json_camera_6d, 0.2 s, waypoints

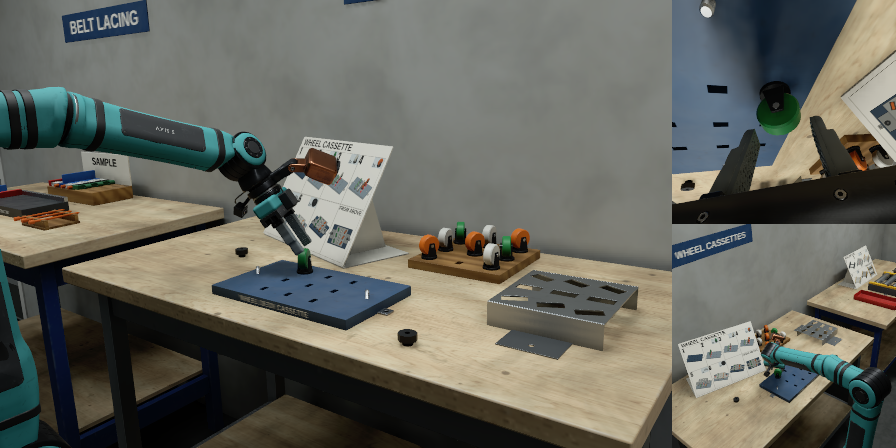R -74 43 1313, 56 82 12, 22 -29 93, 51. Camera 420, -4 -97 -23
{"arm": {"position": [-0.074, 0.043, 1.313], "rotation": [-0.799, 0.496, 0.340, 0.219, -0.286, 0.933], "gripper": 0.051}}

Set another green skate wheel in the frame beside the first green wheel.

{"arm": {"position": [-0.040, 0.010, 1.307], "rotation": [-0.815, 0.541, 0.206, 0.046, -0.295, 0.954], "gripper": 0.051}}
